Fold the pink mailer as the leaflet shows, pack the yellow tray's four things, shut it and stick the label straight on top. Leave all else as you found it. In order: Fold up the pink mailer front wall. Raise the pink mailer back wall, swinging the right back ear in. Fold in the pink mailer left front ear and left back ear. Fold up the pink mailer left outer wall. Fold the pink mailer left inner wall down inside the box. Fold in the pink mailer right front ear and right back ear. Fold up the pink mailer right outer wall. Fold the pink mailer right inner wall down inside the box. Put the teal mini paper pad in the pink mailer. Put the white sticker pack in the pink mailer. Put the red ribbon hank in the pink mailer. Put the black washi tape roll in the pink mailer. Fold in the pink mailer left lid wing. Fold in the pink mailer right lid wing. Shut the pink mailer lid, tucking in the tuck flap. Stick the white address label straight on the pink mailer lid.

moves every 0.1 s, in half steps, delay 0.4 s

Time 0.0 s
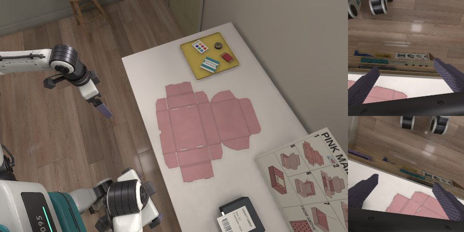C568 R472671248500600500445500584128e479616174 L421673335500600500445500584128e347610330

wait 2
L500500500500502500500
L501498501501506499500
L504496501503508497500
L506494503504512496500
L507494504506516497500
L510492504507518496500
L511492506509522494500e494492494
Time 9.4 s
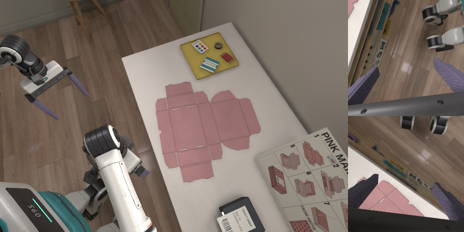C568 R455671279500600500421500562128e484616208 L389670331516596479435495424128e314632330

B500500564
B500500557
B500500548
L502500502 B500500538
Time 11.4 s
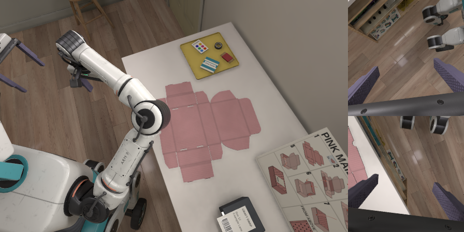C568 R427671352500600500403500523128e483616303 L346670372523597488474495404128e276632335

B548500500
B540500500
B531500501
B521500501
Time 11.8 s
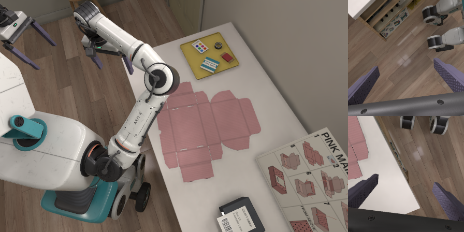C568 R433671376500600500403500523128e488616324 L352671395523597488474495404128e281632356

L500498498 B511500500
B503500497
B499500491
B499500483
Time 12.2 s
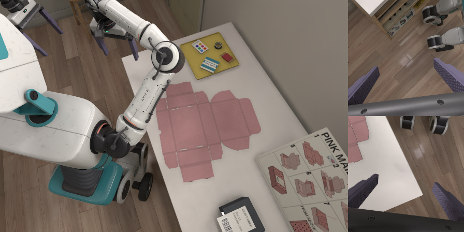C568 R436671393500600500403500522128e492616344 L356671412523596488474494404128e285632376

R502500500 B500500474
L502500502500502500500 B500500465
L502500500 B500500458
R502500498 B501500451
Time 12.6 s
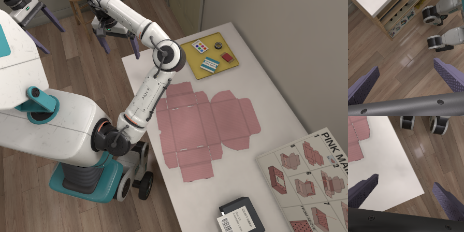C568 R438671392500600500403500524128e493616343 L358670413523596488472495404128e286632378

B501500444
B500500438
L502500500 B500500433
B500500428
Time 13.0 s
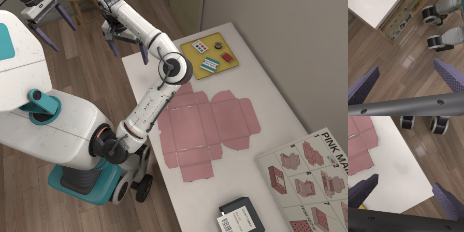C568 R449671386500600500406500535128e497616332 L372670416522596485460495408128e296632387

B500500425
R502500499 B500500422
B500500420
B500500420
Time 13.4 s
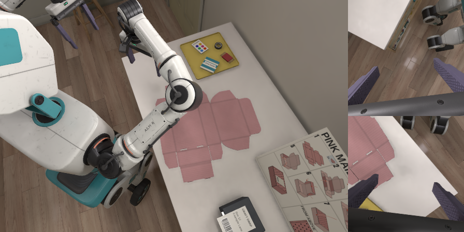C568 R469671370500600500417500555128e504617305 L400670417518596481441495420128e321632408

B500500420
B500500421
B500500423
B500500426
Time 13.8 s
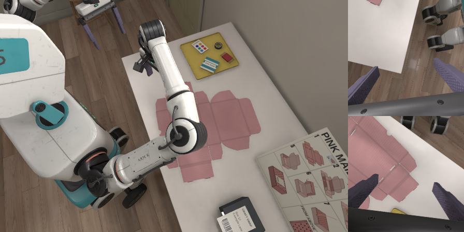C568 R485671348500600500433500574128e503617276 L429670410512596477423494436128e351632421

B500500430
B500500435
B500500440
R499500502 B500500446
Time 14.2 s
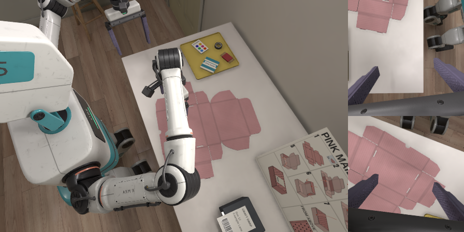C568 R495671324500600500452500588128e495617250 L456670397506596475410494456128e382632426

B500500453
B500500461
L499500502 B500500469
B500500477
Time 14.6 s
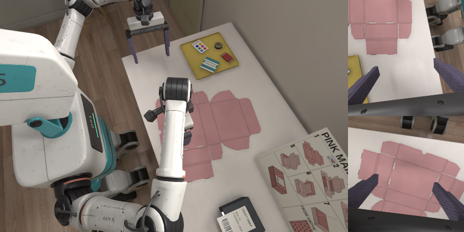C568 R498671306500600500467500595128e488617234 L472670385502597474404495472128e402632425

B500500485
R501500503 L499500502
hold
R499500502
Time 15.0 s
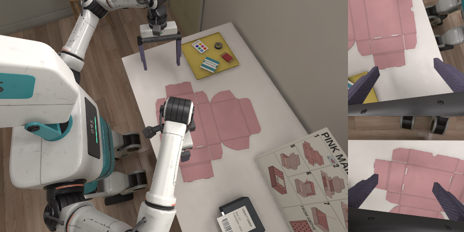C568 R499671292500600500479500598128e478617221 L482670374499597474401495484128e420632422

hold
hold
R511516520509532508460 L491522466500500500460
R523534538518564514460 L481544428500498500460
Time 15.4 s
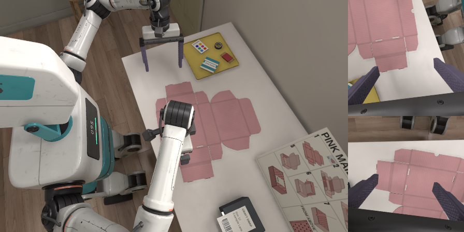C568 R499671292500600500480500598128e478617221 L483670373499596474401495485128e421632422

R529542543521576518460 L479552414500498500460
R526540544521576518460e509522493 L478550416
R527538544521576518460e507520490 L477550418498500499460
R529536543521576518460e506522485 L477550418497498501460
R532538542522576519460e505520483 L480550417499498502460
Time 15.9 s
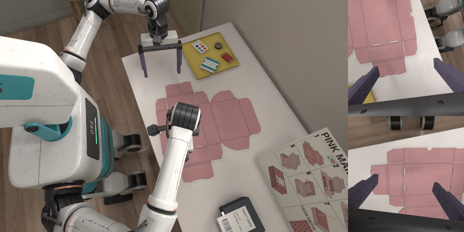C568 R502676297494599509511491599116e480621221 L480677363499597474401495484120e423634422

R532538542523576517460 L480550417500500500460
R532538542521576516460 L477550418498500499460e539496471
R533538540521576518460 L477550418498498499465
R531538540521576518460 L479550419
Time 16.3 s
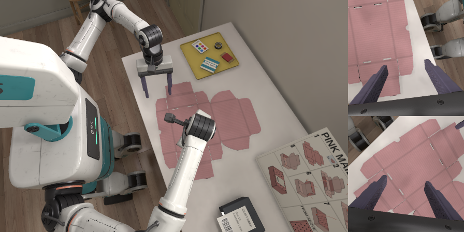C568 R508684307492595529566483574073e482625219 L475688345499597474402495483064e429634418

R532538538521576516473 L479546423
R532538536521576516500 L488526453
R531534533521570516500e497478523 L496508485
R519520521513544510500
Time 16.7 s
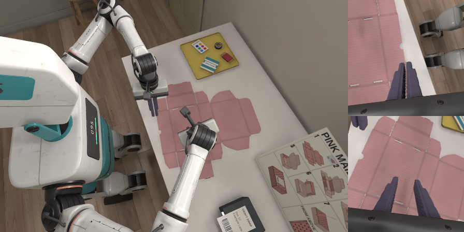C568 R516693316502589546597487522016e482628217 L470699327500597474402495482000e439634410

R506506507
hold
hold
hold
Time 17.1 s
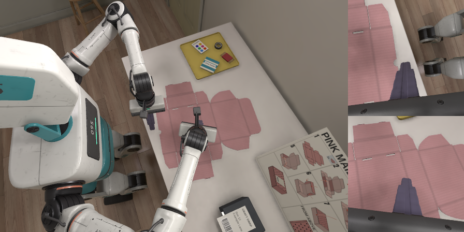C568 R522701323518582554595499469000e482625221 L468704318500597474402495482000e443634406

hold
R495544515
R494582528
R496576520 L501500503
R496544505
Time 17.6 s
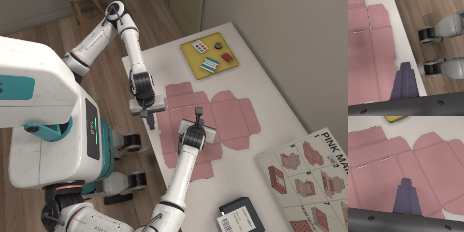C568 R522701324519582554594500467000e482624221 L468704318500596474402495482000e443634407

R496530498
R495538496
R494542493
hold
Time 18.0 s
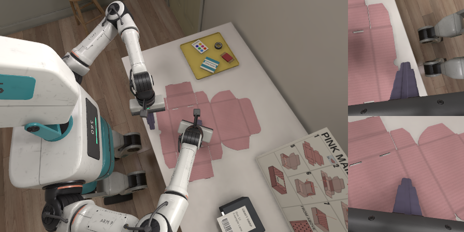C568 R522714328519582554594500467000e485629226 L468704319500597474402495482000e443634407

hold
hold
hold
hold
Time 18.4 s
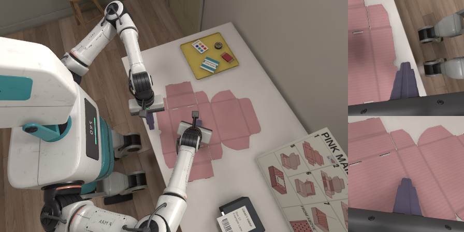C568 R522714328521580556594499466000e485629226 L468704318500597474402495482000e443634407

L505502502
L507502503
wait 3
L507538505499498502500
L509572508
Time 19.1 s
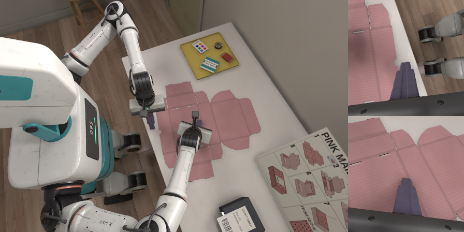C568 R522714328521580557594499466000e485629226 L468704319500597474402495482000e443634407

L508562506e505522502
R493542495 L507532503
R488542497 L514512504
R483542499 L520504504
R480542500 L526504505
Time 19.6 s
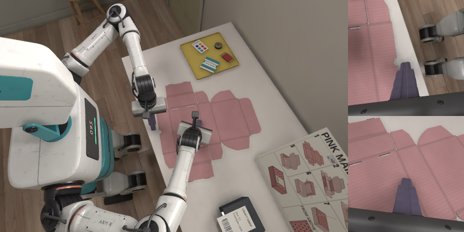C568 R522714328521580556594499466000e485629226 L469713320499596474402494481000e444639407

L526504505
L522502505
L522500505
L522490505501498487500
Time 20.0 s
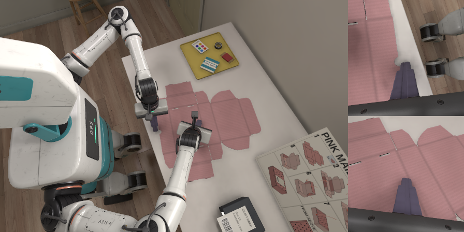C568 R521714328522580556594498466000e484628226 L471715320499596474402494482000e445640407

L524480506503498477500
L524472504505498469500
L529470504506500461500
L536468507507500459500
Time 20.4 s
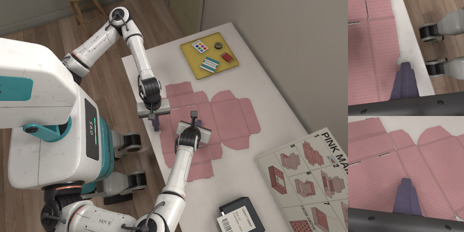C568 R522714328523580556594497466000e484627227 L472715320498596474402493482000e445639407

L546466509504498460500
L564462517501500468500
L558468521497502481540e478494521
L540476518496502489540e482498516
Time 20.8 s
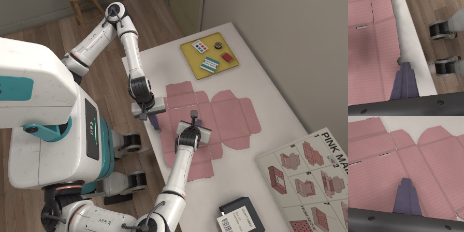C568 R522714328523580556594497466000e484627227 L473710321518596477403514482000e442633408

L515492506498500495540e493500506
L504502502500500500540e498496499
L502502501500500500540e501500498
L502502501500500500540
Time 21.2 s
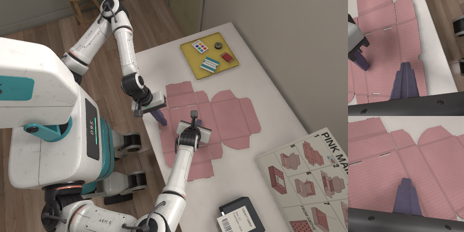C568 R521714328523580556594497466000e484627227 L485703324537590477407533482000e438631411

L500502500500500500534
L502502501
L505502502499500502500
L515510511494502504500
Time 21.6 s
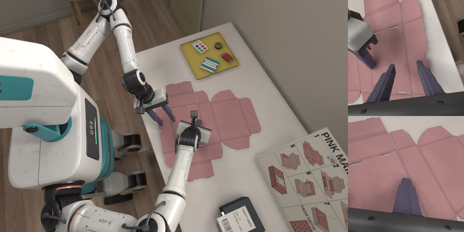C568 R521714328523580556594497466000e484627227 L486702324538590477408534482060e438631411

L528518521488504508500
L547520527489502519500
L560520528491500531500
L550530520491500535500
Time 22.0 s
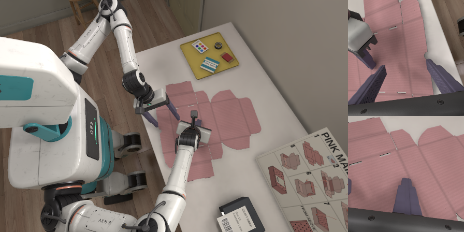C568 R521714328523580556594497466000e484627227 L486702324537590477408534483094e438632411

L534540513493500532500
L518542508498500521500
L508538506500500511500
L502538505500500504500
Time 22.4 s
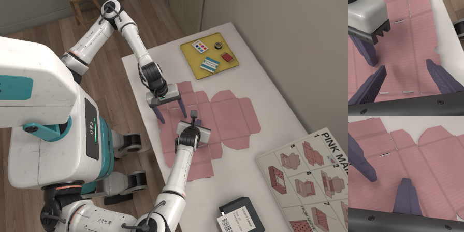C568 R521714328523580556594498466000e484627227 L496707330521593469403515481094e440640412

L501536503498500504500e503510499
L501536503
hold
R484542497
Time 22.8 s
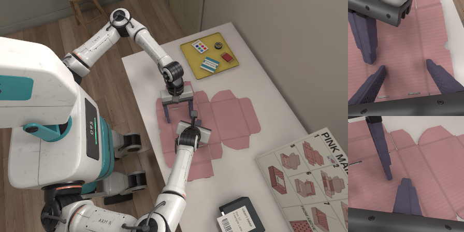C568 R521714328523580556594498466000e484627227 L499714331507594466402501482094e444645409

hold
L498530504502500501460
L484496502502500501460
L462464497504500502460
L439454480504500502500
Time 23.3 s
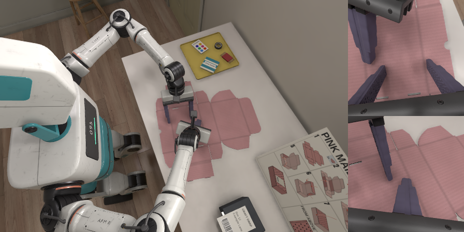C568 R521714328523579556594497466000e484627227 L499715331507593465402500482094e444644409

L420470469506500507500
L411488463507502509460
L413500464508502508460e504472486
L432526470506500507460e509482484
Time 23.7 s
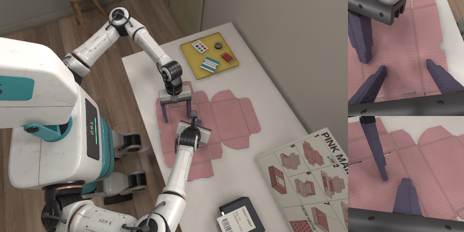C568 R521714328522580556594498466000e484627226 L495711331506594466402500482094e442642410

L454548480504500506460e515504487
L478544490502502505460
L496528498499502502464
L510514502
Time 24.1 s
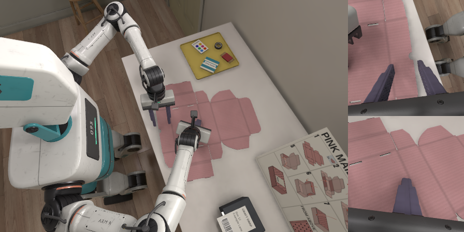C568 R521714328522580556594498466000e484627227 L474708323502596472402497482054e442635409

L518508504
L526508505
L518508504
L520508504
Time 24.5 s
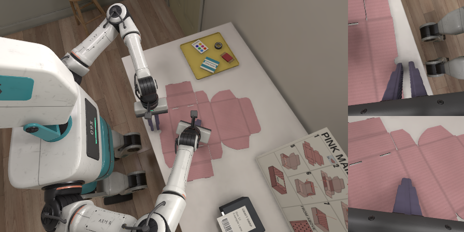C568 R521714328522580556594498466000e484627227 L470715321500596473402495482014e443637408

L518510504501498498500
hold
hold
L505500504
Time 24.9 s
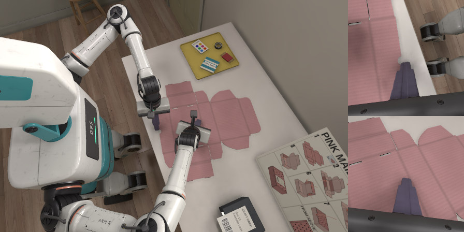C568 R521714328523580556594497466000e484627227 L473715321499596473402494483000e444638407

L494494504
L482494501
L479500498
L490510498
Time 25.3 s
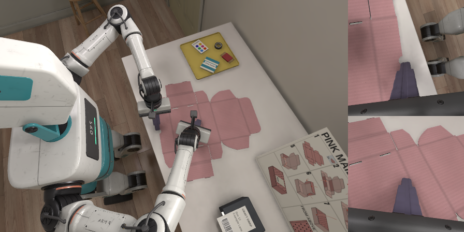C568 R521714328523580556594498466000e484627227 L473715321498596473402493482000e444638407

L499516502
L504512502
L505506502
hold
